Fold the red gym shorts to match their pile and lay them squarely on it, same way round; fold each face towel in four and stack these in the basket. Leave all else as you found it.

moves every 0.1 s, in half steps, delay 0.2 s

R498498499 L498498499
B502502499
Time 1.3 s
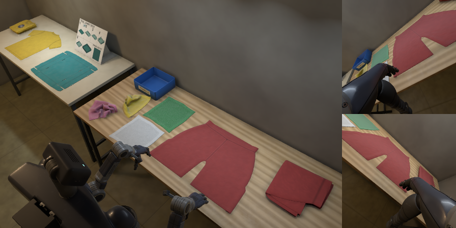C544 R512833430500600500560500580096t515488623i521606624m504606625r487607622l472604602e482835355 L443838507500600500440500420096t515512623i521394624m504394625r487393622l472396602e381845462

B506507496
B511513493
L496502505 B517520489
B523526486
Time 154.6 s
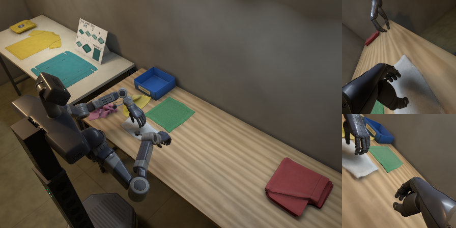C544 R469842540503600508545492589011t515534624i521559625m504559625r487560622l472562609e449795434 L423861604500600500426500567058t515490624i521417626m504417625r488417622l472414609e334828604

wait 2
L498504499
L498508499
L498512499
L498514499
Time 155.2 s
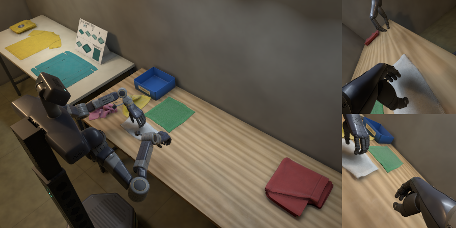C544 R469842540503600508545492589011t515534624i521559625m504559625r487560622l472562609e449795434 L423861604500600500426500567058t515490624i521417626m504417625r488417622l472414609e334828604

L498516499
L498518499
L498518499
L499518497
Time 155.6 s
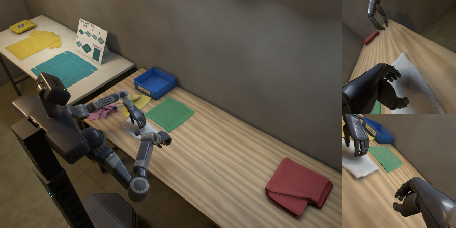C544 R469842540503600508545492589011t515534624i521559625m504559625r487560622l472562609e449795434 L423865604500600500426500567058t515490624i521417626m504417625r488417622l472414609e334829603

L499516497
L498514499
L498512499
L498510499
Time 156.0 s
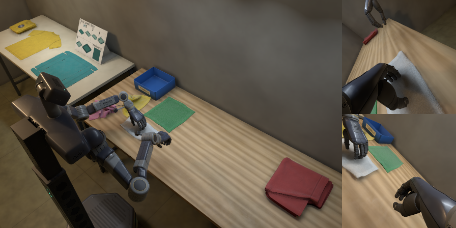C544 R469842540503600508545492589011t515534624i521559625m504559625r487560622l472562609e449795434 L423869604500600500426500567058t515490624i521417626m504417625r488417622l472414609e334830601

Lt500499500m500499500
hold
L497506501501500503500
hold
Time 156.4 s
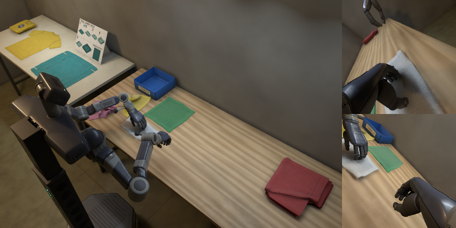C544 R469842540504600508545491589011t515534624i521559625m504559625r487560622l472562609e449795434 L423870604501600500426501567058t515491624i521417626m504417625r488417622l472414609e334831601

Lt500495500i500504499m500504500r500504500l500504500
Li500505500m500505500r500505500l500505500
Lt500495500
Lt500495500i500505500m500505500r500505500l500504500
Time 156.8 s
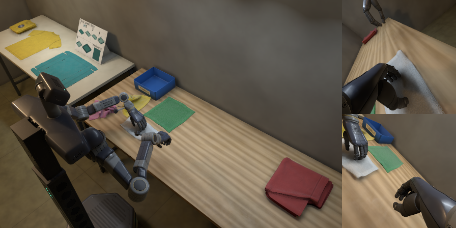C544 R469842540503600508545492589011t515534624i521559625m504559625r487560622l472562609e449795434 L423870604500600500426500567056t515489624i521418625m504418625r488418622l472416609e334830601

Lt500495500i500505500m500505500r500506500l500505500
Li500505500
Lt500495500i500505500m500505500r500506499l500505500
Li500505500r500506499l500505500
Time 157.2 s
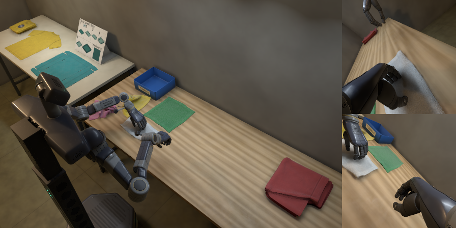C544 R469842540503600508546492589011t515534624i521559625m504559625r487560622l472562609e449795434 L423870604500600500426500567047t515486624i521423625m504424625r488425622l472423609e334830601

Lt500495500i500505500m500504500r500506500l500505500
Lt500495500i500505500m500504500r500505500l500505500
Lt500495500i500506500m500504501r500505500l500505500
Lt500494500i500506500m500504501r500505500l501505500
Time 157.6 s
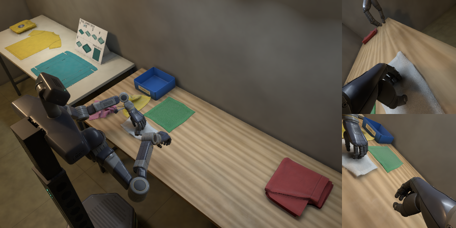C544 R469842540503600508545492589011t515534624i521559625m504559625r487560622l472562609e449795434 L423870604500600500426500567041t515483624i521427626m504427625r488431622l472428609e334830601

Li500506500m500505500r500505500l501505500
Lt501494500i500507500m500505500r500505500l500505500
Lt501494500i500507500m500505500r500505500l500505500
Lt501493500i500507500m500505500r500505500l500505500
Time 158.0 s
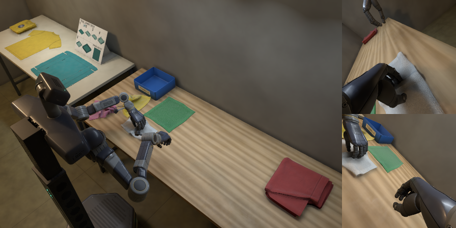C544 R469842540503600508545491589011t515534624i521559625m504559625r487560622l472562609e449795434 L423870604500600500426500567032t514479625i521432626m504432625r488437622l473434609e334830601

Lt500493500i500508499m500505500r500505500l500505500
Lt500492499i500508499m500505500r500505500l500505500
Lt500492499i500508499m500505500r500505500l500505500
Lt500491499i500507499m500505500r500506500l500506500
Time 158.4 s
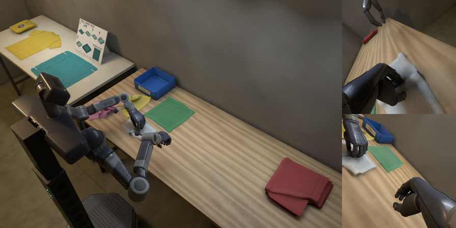C544 R469842540503600508545491589011t515534624i521559625m504559625r487560622l472562609e449795434 L423870604500600500426500567021t515475625i521439626m504438625r488443622l472440609e334830601

Lt500497499i500508499m500505500r500506499l500506500
Li499502499m500505500r500506499l500506500
Lm500506500r500505499
Lm500506499l501503500
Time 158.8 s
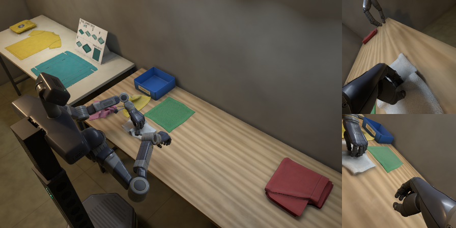C544 R469842540503600508545491589011t515534624i521559625m504559625r487560622l472562609e449795434 L423870604500600500426500567014t515473625i522444626m504443626r488449622l472447610e334830601

Lm500506500
L496506500500500500500t501485497i500506498m500503498r500500499l500498500
Lt503474492i500512495m501506496l500498500
Lt504464487i499517493m501508495l500499500
